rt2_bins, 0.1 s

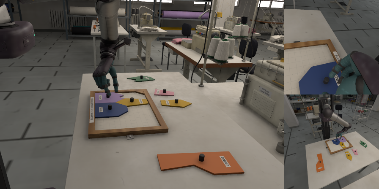R 428 15 84, 27 -26 -93, -70 -71 -1, 19, tips 15 23 124, 15 71 125, 7 44 74, -10 41 66, -22 39 59. Base. Camera 310 -785 427, 27 87 -40, 96 -27 4

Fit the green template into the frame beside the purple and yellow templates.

0 137 142 129 128 128 143 204 128 128 128 128 128 128 128 128 128 128 128 128 128 128 128 128 128 128
